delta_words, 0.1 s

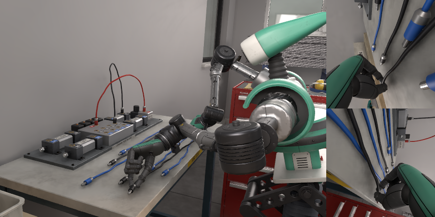R 198 391 1253, 43 67 61, -82 1 58, 0, tips 16 40 123, 16 56 126, 7 44 70, -10 40 62, -21 40 56. L -62 390 771, -14 67 -73, 98 0 -19, 0, tips 15 -40 125, 16 -57 126, 6 -44 71, -10 -41 63, -21 -39 57. Base. Camera 413, 1 21 98, 100 -5 0

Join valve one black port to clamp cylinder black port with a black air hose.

R left 11 up 23 away 4 tipnear 4 cw 3 tipleft 4t501512495i503482493m500500497r500500497l500500499 L left 12 up 25 away 4 tipaway 6 ccw 4 tipright 1t500492497i502510496m500500498r500500499l500499499 B500500500
